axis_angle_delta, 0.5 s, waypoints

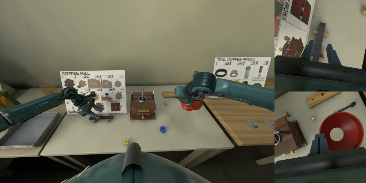R 457 -253 195, 49 -11 -87, -22 -98 0, 3. L 468 232 62, -1 -50 -87, -100 0 0, 38. Base. Head -2 41. Camera 113 -3 557, 75 -2 -66, -3 -100 0

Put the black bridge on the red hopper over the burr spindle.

right position: 3.6 15.5 10.3; rotation: -0.01 0.00 1.00 28.6; gripper: 0.0
left position: 0.0 0.0 0.0
base: 0.0 0.0 0.0
